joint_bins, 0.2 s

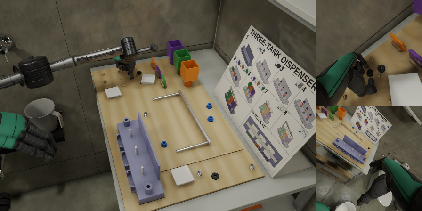R joints 138 47 -63 124 101 -112 79, 367 -110 281, 0 0 -100, 100 0 0, 96, tips 15 -12 123, 21 106 124, 4 106 125, -13 107 122, -28 104 102. L joints 100 28 -67 32 32 -96 88, 701 457 8, 0 0 -100, 1 -100 0, 19, tips 17 -23 106, 17 -70 107, 6 -44 75, -10 -40 66, -21 -39 60. Torso joints 132. Base. Camera 531 -517 729, 22 70 -68, 96 -29 0

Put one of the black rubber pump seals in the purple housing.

128 128 128 128 128 128 128 255 128 128 128 128 128 128 128 128 128 128 128 128 128 128 128 127 128 128 128 128 128 128 50 128 128 128 128 128 128 128 128 128 128 128 128 128 128 128 128 128 128 128
